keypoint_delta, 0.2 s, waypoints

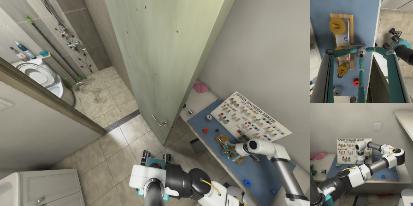R 565 894 80, 0 100 -1, -99 0 -11, 31, tips 0 -22 198, 19 11 198, -19 11 198. Base. Camera 1831, -1 86 51, 100 1 0

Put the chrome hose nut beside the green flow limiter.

R500500499481500477521500528t500516495i472487489m526485490 B500500500
